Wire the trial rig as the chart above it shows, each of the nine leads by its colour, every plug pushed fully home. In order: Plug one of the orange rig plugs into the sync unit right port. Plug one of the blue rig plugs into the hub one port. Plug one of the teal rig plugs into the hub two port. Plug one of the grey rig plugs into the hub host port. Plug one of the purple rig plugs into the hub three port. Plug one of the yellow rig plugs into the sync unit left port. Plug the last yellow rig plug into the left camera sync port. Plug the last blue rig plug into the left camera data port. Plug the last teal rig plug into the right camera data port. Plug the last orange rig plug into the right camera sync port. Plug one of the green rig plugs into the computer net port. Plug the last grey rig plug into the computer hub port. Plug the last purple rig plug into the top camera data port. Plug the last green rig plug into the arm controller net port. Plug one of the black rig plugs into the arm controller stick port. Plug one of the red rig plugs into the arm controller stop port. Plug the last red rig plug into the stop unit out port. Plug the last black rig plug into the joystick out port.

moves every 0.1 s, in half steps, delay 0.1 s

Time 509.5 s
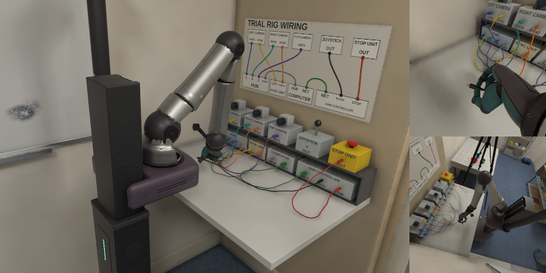C522 R500658571455586524546500589000t518536606i519556608m506545562r490543555l478542550e519529521

R519414477500504502500
R537392467500518500500
R550402461500530500500
R560430465500542500500
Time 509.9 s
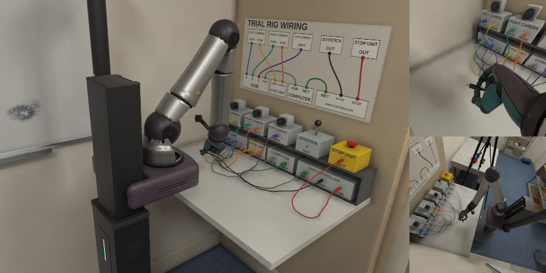C522 R504646568456586526550500587000t518536606i519556608m506545562r490543555l478542550e514520512

R561456469500546500500
R560476473500550502500
R560486475500550500500
R558492475500550500500
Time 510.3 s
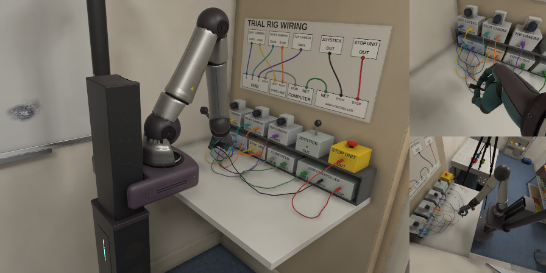C522 R514638564463586536570500571000t518536606i519556608m506545562r490543555l478542550e505512503

R558494475500552500500
R558492477500552500500
R558492477500552500500t501512494i502488493l501499501
R558492477500550498500t502515492i503486491
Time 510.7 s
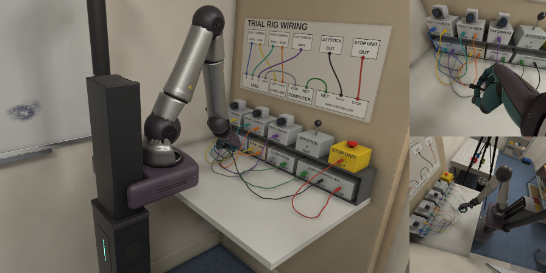C522 R523637561474585545587501549000t518536606i519556608m506545562r490543555l478542550e501510503

R557494479500550498500t501512493i501488492
R557494479500552498500i499489493
R557494479498552500500t502514492i501487492
R557492479498552500500t503516490i500485490
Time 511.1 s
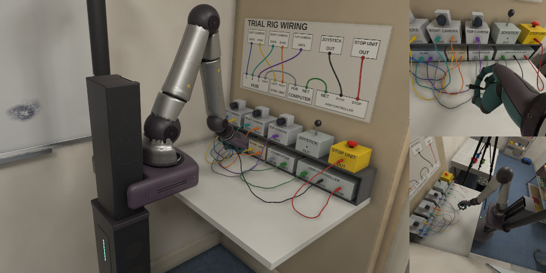C522 R533637558488585551597500523000t517535607i524556608m506545562r490543556l478541551e498510506

R557492479500552500500
R557492479500552500500
R557494481500552500500t503518489i503484489
R557494481500552500500t503516491i503486491
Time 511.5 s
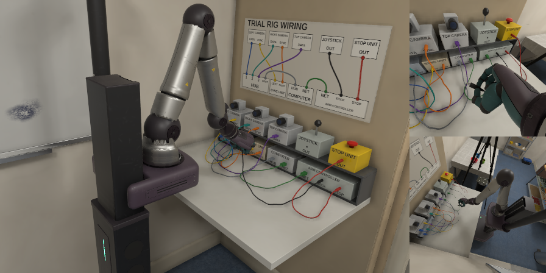C522 R543636555502586552600501495000t518536606i519556608m506545562r490543556l478541551e494509510

R557494481500550500500t503518489i504484489
R557492481500550500500t503520487i504482487e468510549
R559492481500552498500t503519488e467514553
R557492481498552500500t503517490i504484490
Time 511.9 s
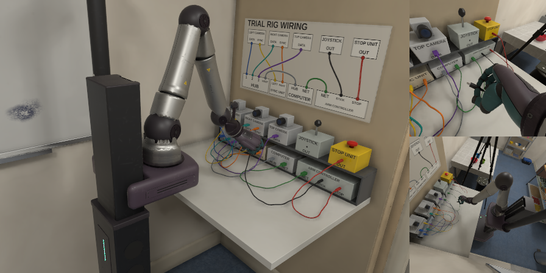C522 R553635552516586549595501468000t518536606i519556608m506545562r490543556l478541551e490510515

R559494481498552500500t502513493i502488493m500500499l500501499
R561492481500552500500t502512493i502489493
R565494482500552498500t502514492i502487491m501500500
R579496483500550500500t502511494i498489493
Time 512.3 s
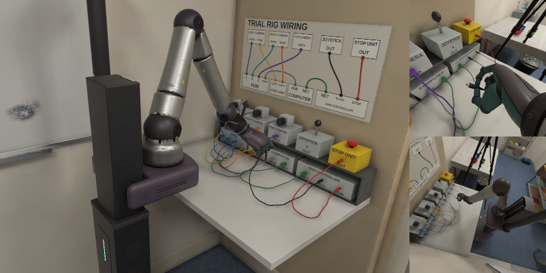C522 R563634549529586542582500443000t518536606i525555608m506545561r490543555l478542550e485513524

R595498484500548500500m500500501l500500501
R616502490500536500500
R629506499500524500500i501490494
R628508515
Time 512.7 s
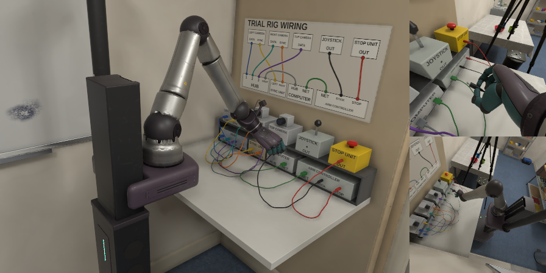C522 R579634547539586534566500425000t518536606i519556608m507545562r490543555l478542551e490518530

R617506527
R595504535t502514493i503488493
R575500535t502516491i503486491
R553500533t502515491
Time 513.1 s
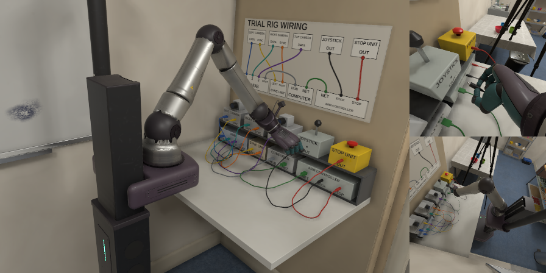C522 R597635551540586532563500423000t518536606i518556608m507545562r490543555l478542551e503525532

R538498526t502511494i502490494
R523498517
hold
hold
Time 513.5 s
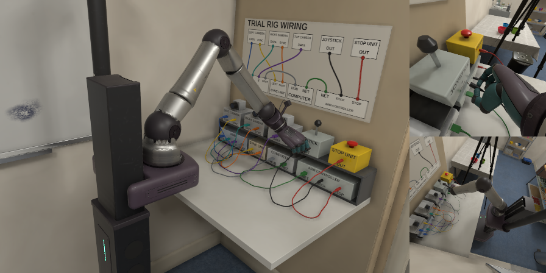C522 R603635555540586532563500423000t519536606i519556608m507545562r490543555l478542551e508528532

hold
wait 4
R500500498492500511500
R502498498484500519500
R506498499478498528500
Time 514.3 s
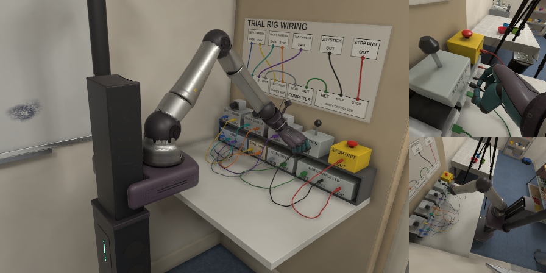C522 R603635556539586532563500423000t519536606i519556608m507545562r490543555l478542551e509528532

R506498499475498532500
R504498501475496534500
R504498501475498534500
R504498503483498525500
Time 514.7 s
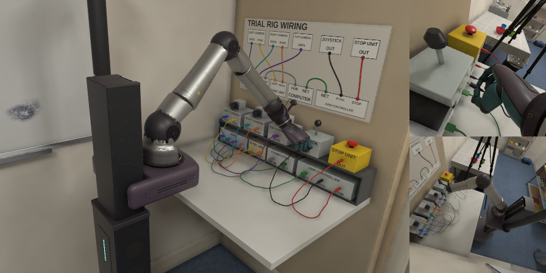C522 R604635555525595520564500423000t519536606i519556608m507545562r490543555l478542551e516529526

R506500503
R506498503
R506498503
R506498503
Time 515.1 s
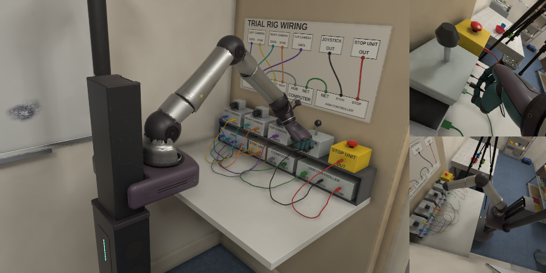C522 R605635556514598513564501424000t519536606i519556608m507545562r490543555l478542551e520532525

R505498505
hold
R504496503t501512494i503488493
Rt501514492i503486491
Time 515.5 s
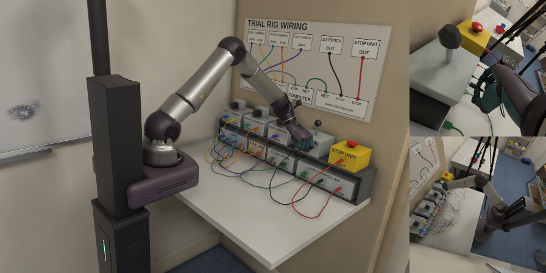C522 R605635556514598513564501423000t518536606i519556608m507545562r490543555l478542551e521533525

Rt502517490i504484489
Rt503519488i504482487
Rt504521486i505480485
Rt504523485i505479484
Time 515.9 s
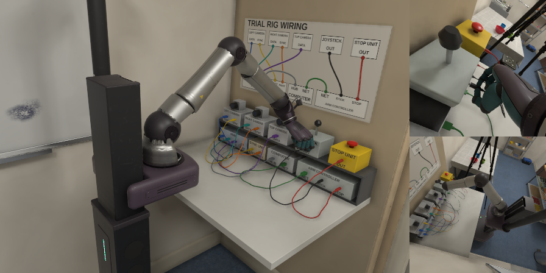C522 R605635556514598513564501423000t517536606i519556608m507545562r490543555l478542551e521533525

Ri505479483
hold
hold
R502498502511498508500
R502496502521500516500e517492465
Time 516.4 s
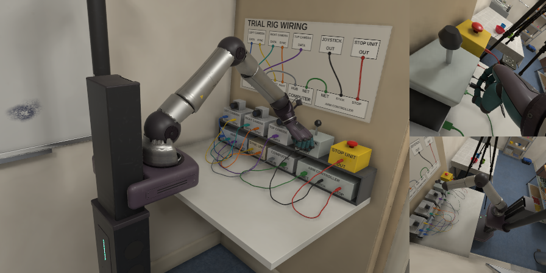C522 R605635556514598513564501423000t518536606i519556608m507545562r490543555l478542551e521533525

R502496502532500525500
R502496500535500527500
R502496500537498530500
R502496500535498527500e546504419
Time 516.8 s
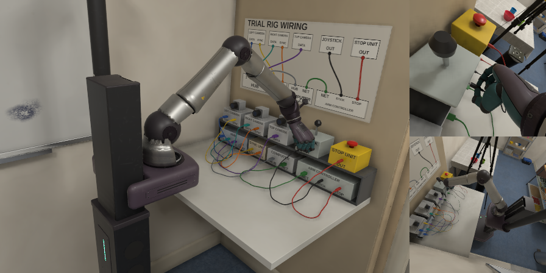C522 R605635557501596528563521425000t518536606i519556608m507545562r490543555l478542551e525532518

R502494500527498520500
R502496502516500511500
hold
hold
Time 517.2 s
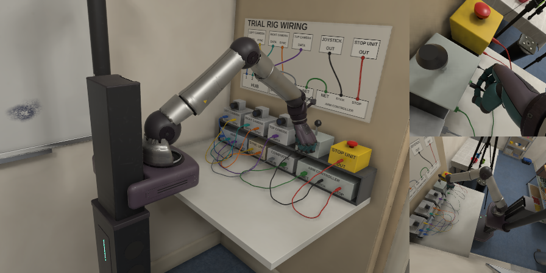C522 R605635557491591540560537429000t518536606i519556608m507545562r490543555l478542551e530532508

hold
hold
R500498500
hold
hold
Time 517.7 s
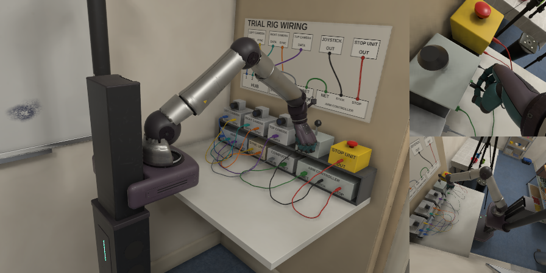C522 R605635557491591541560538429000t518537606i519556608m507545562r490543555l478542551e530532508

R502498502489500492500
R502496502479500484500
R501496504472500476500
R501496506469500473500
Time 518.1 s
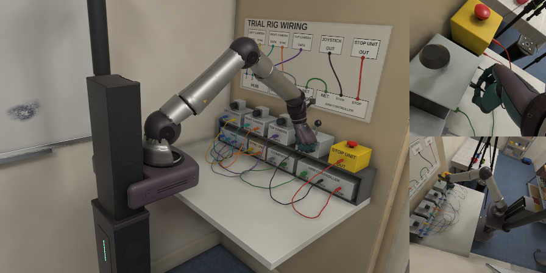C522 R605634557494593537561533428000t518537606i519556608m507545562r490543555l478542551e529532510

R503498507467500471500
R502498509465500471500
R502498509465498471500
R502498509465498471500
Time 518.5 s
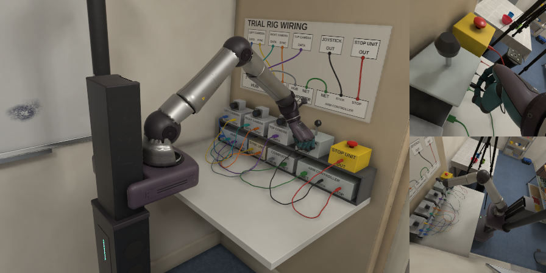C522 R606635557507598520564511424000t518537606i519556608m507545562r490543555l478542551e525533520

R504496509467498471500
R504496509469500471500
R504496509478500479500
R505496507486500487500
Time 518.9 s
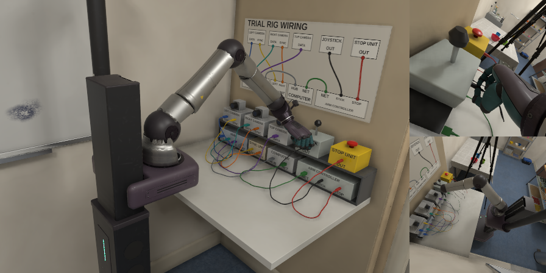C522 R606635557522598502564487424000t517537606i519556608m507545562r490543555l478542551e521536530

hold
hold
hold
hold
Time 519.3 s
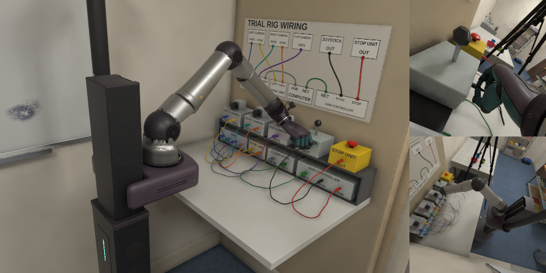C522 R606634557527596496563479425000t517537606i518556608m507545562r490543555l478542551e519537533

hold
R503498507
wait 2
R505498505511498508500
R506498503521498516500
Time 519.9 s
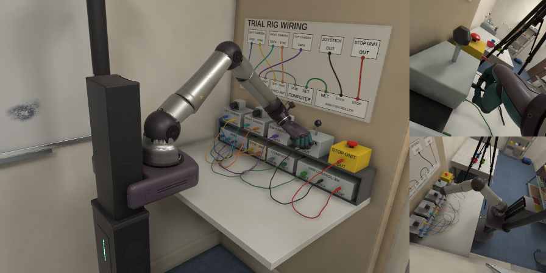C522 R606634557527596496563479425000t517537606i518556608m507545562r490543555l478542551e519538533

R508498502530498522500e521482453
R506498501533500527500
R506498501535500527500
R506498503535500527500
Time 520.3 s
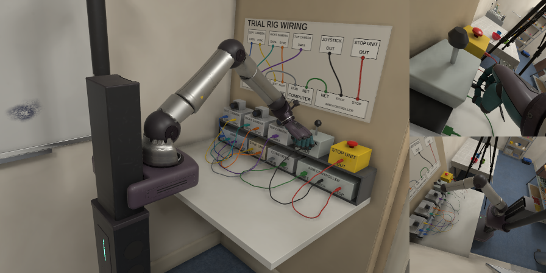C522 R606635557517598508564495424000t517537606i519556608m507545562r490543555l478542551e522535527

R506498503535498527500
R506498501535498529500
R504498501535498529500
R504498501533500527500
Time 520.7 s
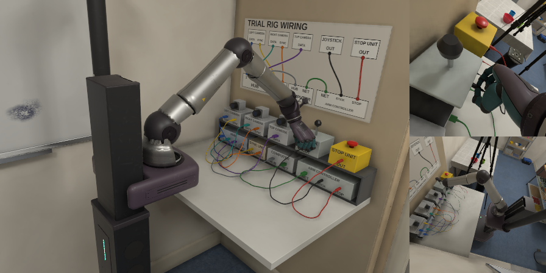C522 R606635558503596526563519425000t517537606i519556608m507545562r490543555l478542551e527533517

R502498500525500519500
R502498502
hold
hold
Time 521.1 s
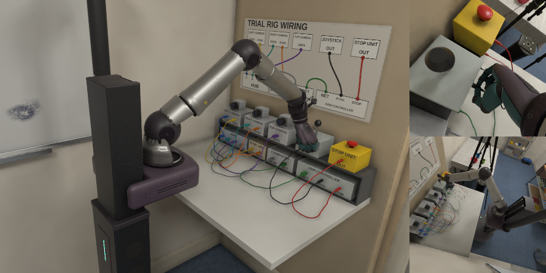C522 R606635558492591540560536429000t517537606i519556608m507545562r490543555l478542551e531534508

hold
R501496504491500492500
R503496505479500482500
R505496507470500476500
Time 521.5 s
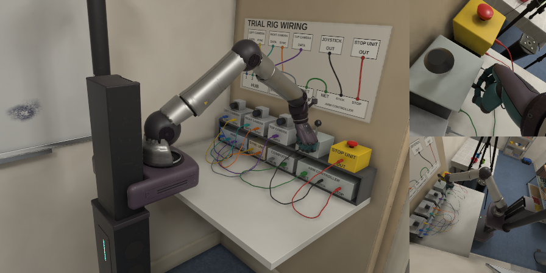C522 R606635558492591540560537429000t517537606i519556608m507545562r490543555l478542551e531534508

R504496509467500471500
R504496509465500471500
R502496509465498471500
R503496507474498477500t505521486
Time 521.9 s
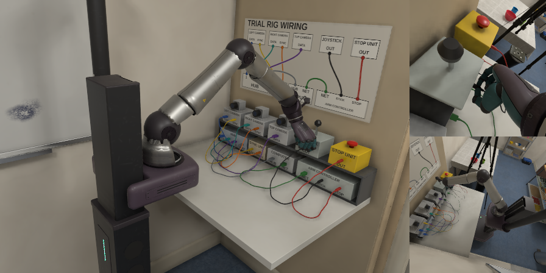C522 R607635558504597524563516424000t517537606i519556608m507545562r490543555l478542551e527534518

R503496507
hold
R503496505498500498500
hold
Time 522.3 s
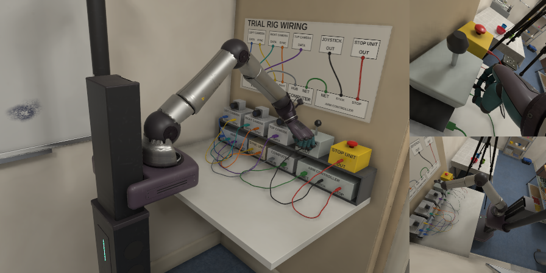C522 R607635558514598513565501424000t517537606i519556608m507545562r490543555l478542551e524535524

hold
R502496502
R502496500t504517490i504483487
R501496496t501506497i501493496
R499496494t500499500i500501500
Rt500497501i500503500
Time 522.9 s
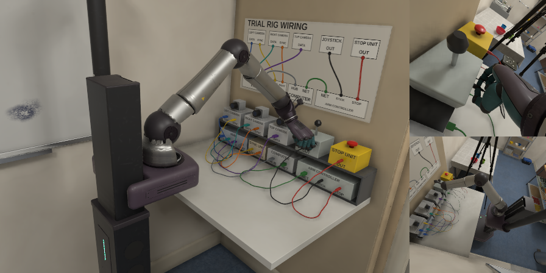C522 R607635558514598513565501424000t517536606i518556608m507545562r490543555l478542551e524535524

Rt500495501i500505500
Rt500494501i499507499m500499505r500498504l501498503
R497496495t500494501i499504500m500498507l501497504
R495486493t500499500m500499508r500498507l500498504
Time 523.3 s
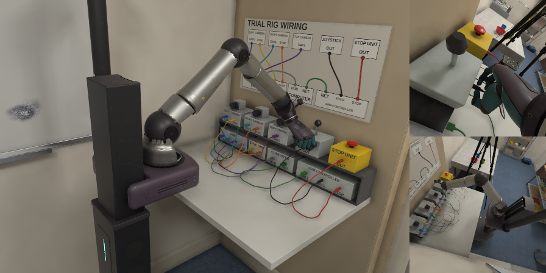C522 R607634558514598513565501424007t517531607i518561608m507545563r490543556l478542551e524534523

R492476490503500496500m500500506r500499504l501498503
R487468485508500491500m500500505l501498503
R482464480511502486500m500500502r500500502l501499503
R479466473517502477500m500500502
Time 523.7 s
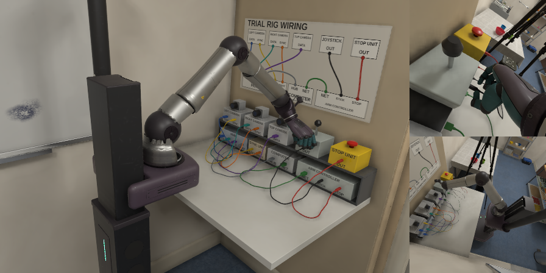C522 R606632557515598514565501424008t517530607i518563608m507544572r490541562l479539556e522531522

R478470469522502472500r500500502
R480478469524502470500r500500502l500500501
R479484471524502472500t500494499i499506499l500500501
R482490476521502478500t500490500i499509499r500499501
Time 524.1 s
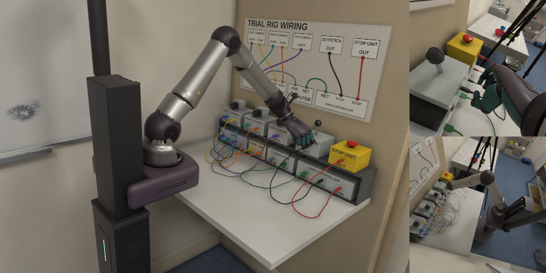C522 R604627553529593524564500423008t517530607i518564608m507543574r490541565l479538558e514524520

R485492483516502483500l500501501
hold
R495498493505500495500t500499500
hold
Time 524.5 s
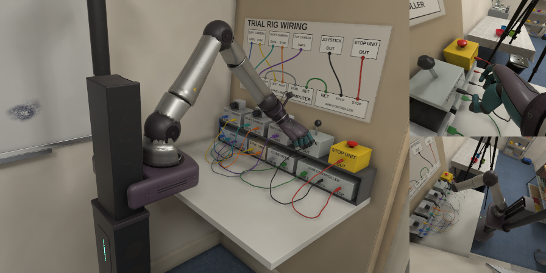C522 R602625550539587532563500422022t517521607i517572607m507544574r490540566l479539559e509521520

hold
R498498498
hold
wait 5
R481490504
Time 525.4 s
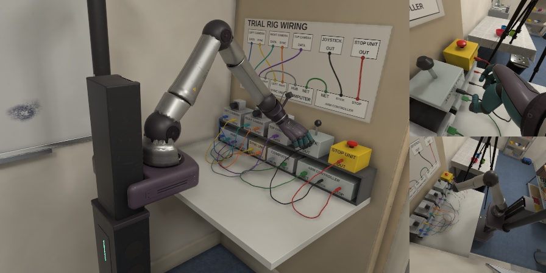C522 R602625550539586533563500423022t517521607i517572607m507544574r490540566l479539560e508520520

R460482515
R433472530
R414468544e448474504
R402474564e447480510
